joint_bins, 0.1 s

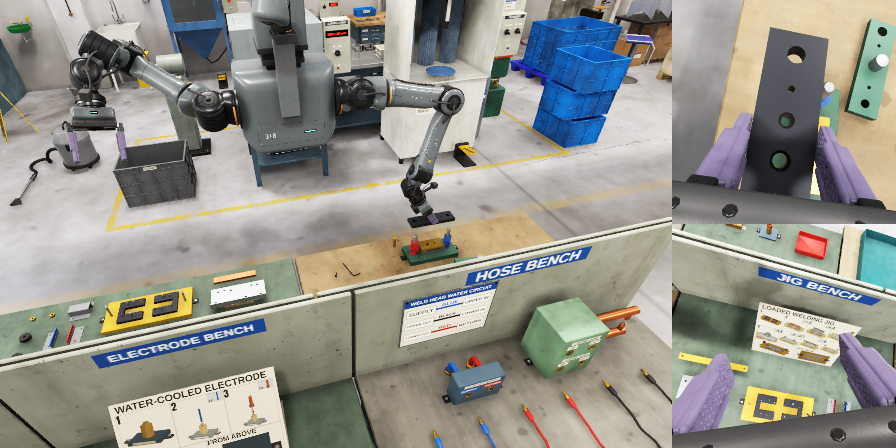R joints 60 135 -30 127 -64 32 -92, 301 -521 1603, 59 -1 -81, 34 -90 26, 94. L joints 16 85 -97 111 -16 -58 8, 88 568 1021, 0 55 -84, 100 -1 0, 56. Torso joints 746. Base. Camera 1314 -128 2072, -77 17 -62, 24 97 -3

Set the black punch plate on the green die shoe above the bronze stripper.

128 128 128 128 128 128 128 255 128 125 128 127 127 127 130 125 128 128 128 128
